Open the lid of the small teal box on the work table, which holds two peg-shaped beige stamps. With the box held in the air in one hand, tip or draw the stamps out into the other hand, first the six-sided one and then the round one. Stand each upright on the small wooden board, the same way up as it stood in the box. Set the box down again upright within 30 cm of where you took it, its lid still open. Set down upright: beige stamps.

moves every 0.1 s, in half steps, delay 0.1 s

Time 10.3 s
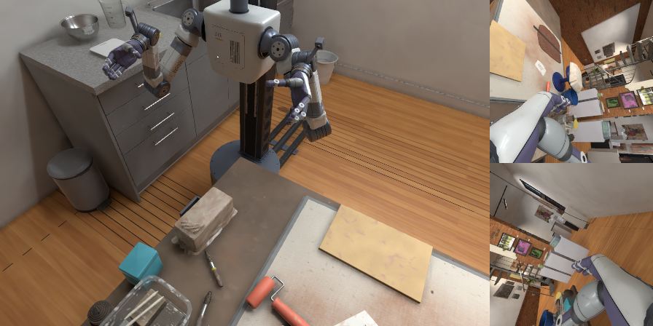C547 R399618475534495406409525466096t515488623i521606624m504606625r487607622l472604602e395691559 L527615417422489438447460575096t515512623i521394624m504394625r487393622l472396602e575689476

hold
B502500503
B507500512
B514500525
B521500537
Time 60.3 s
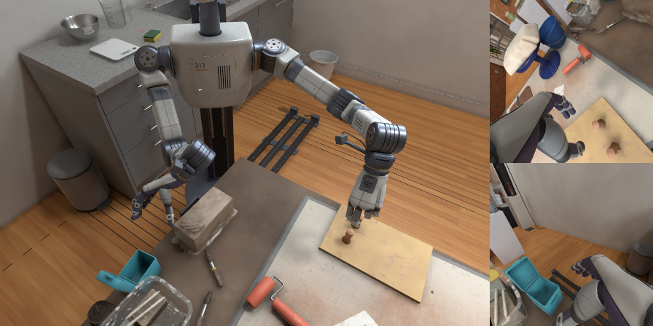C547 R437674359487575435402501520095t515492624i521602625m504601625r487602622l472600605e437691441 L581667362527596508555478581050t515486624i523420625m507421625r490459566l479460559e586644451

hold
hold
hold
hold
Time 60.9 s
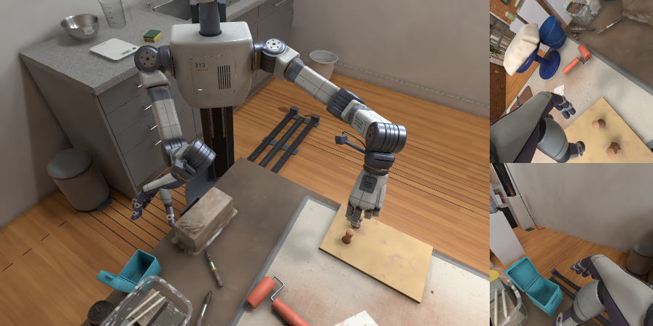C547 R437674359487575435402501521095t515492624i521602625m504601625r487602622l472600605e437691441 L581667362527596508555478581050t515486624i523420625m507421625r490459566l479460559e586644451

done
